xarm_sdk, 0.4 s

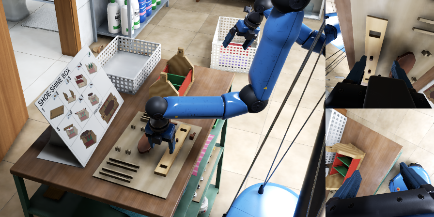R 397 -186 201, 42 4 -91, -56 -77 -30, 94. L 377 409 71, 6 -25 -97, 97 23 0, 64. Base. Camera -273 1386 1152, 44 -66 -61, -83 -56 1
right.set_servo_cartesian([397.5, -186.1, 201.0, -162.0, -17.5, -41.4])
right.set_gripper_position(850)
left.set_servo_cartesian([377.3, 409.3, 70.6, 179.9, 15.0, 103.1])
left.set_gripper_position(576)
base.move(0.0, 0.0, 0.0)

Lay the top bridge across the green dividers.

right.set_servo_cartesian([397.7, -185.7, 201.0, -162.0, -17.5, -41.4])
left.set_servo_cartesian([369.6, 366.0, 71.5, 179.9, 15.0, 102.6])
base.move(0.2, 0.0, 0.0)
